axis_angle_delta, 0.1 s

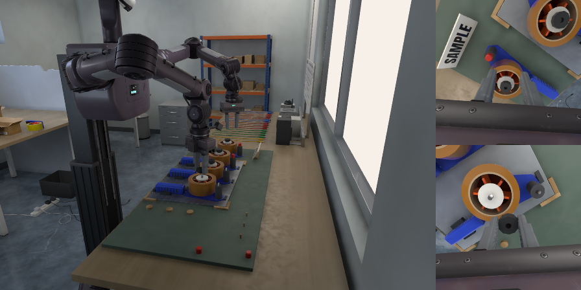R 413 -104 133, 0 0 -100, 87 -50 1, 28. L 441 337 178, 0 -1 -100, -88 -48 1, 36. Base. Camera 698 -1017 551, -22 92 -32, 97 23 -1

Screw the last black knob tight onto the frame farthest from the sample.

right position: -0.8 3.2 -0.6; rotation: 0.02 0.01 1.00 18.5; gripper: 0.0
left position: 0.0 0.0 0.0
base: 0.0 0.0 0.0
